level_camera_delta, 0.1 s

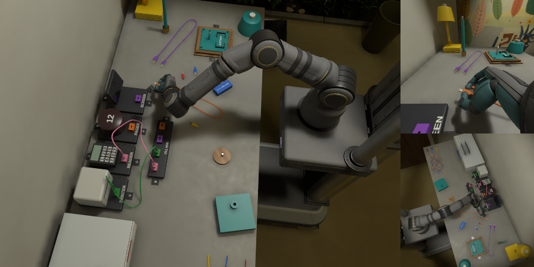R -115 1018 697, -63 71 32, 45 0 89, 1, tips 15 29 90, 15 49 92, 5 37 53. Base. Camera 1047, 4 90 44, 100 -4 0

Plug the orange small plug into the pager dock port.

R504447492500469500499t500509495i502490494m500501499
